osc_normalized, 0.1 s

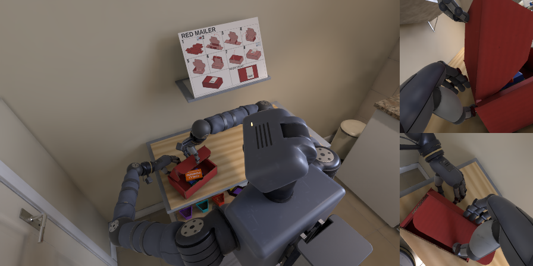R 466 43 194, -19 -5 -98, 96 20 -20, 55, tips 15 12 124, 21 82 126, 4 82 125, -13 82 122, -28 84 109. L 554 104 52, -15 -52 -84, -16 85 -50, 34, tips 15 -23 124, 21 -71 125, 4 -71 125, -13 -72 122, -28 -74 109. Base. Camera -116 289 940, 65 -33 -69, -51 -86 -7

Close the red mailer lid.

[-0.049, -0.013, -0.053, 0.032, -0.148, -0.003, -0.14, 0.000, 0.000, 0.000, 0.000, 0.000, 0.000, 0.000, 0.000, 0.000, 0.000, 0.000, 0.000, 0.000, 0.000, 0.000, 0.000, 0.000, 0.000, 0.000, 0.000, 0.000, 0.29, 0.000, 0.000, 0.000, 0.000, 0.000, 0.000, 0.000, 0.000, 0.000, 0.000, 0.000, 0.000, 0.000, 0.000, 0.000, 0.000, 0.000, 0.000]
